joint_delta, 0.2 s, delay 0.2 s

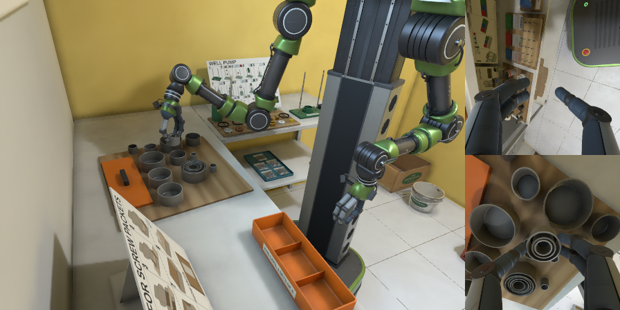R joints 43 8 116 35 -100 131, 437 -469 908, 0 -1 -100, -94 -33 0, 45, tips 0 -31 145, 12 31 147, -12 31 147. L joints -15 -45 135 0 -103 1, 218 183 779, 44 -11 -89, -86 22 -46, 40, tips 0 29 145, 12 -28 147, -12 -28 147. Torso joints 597. Base. Camera 1026 439 1450, -62 -60 -51, -71 70 4

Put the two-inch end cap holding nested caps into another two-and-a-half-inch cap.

R442463520473541531485t500518495i500484496m500486497 L499500500500500501499t500500500i500500500m500500500 B500500500
